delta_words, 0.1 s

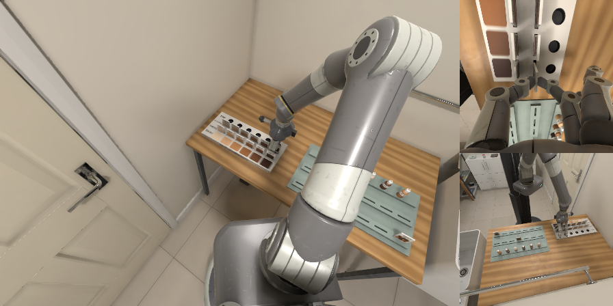R 223 795 572, 7 99 9, 56 -11 82, 0, tips 0 -13 175, 30 103 173, 0 9 178, -30 100 175. Base. Camera 893, 0 84 55, 100 0 0

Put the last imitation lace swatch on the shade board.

R left 2 down 2 away 4t500513495i500505496m500479490r500500500 B500500500
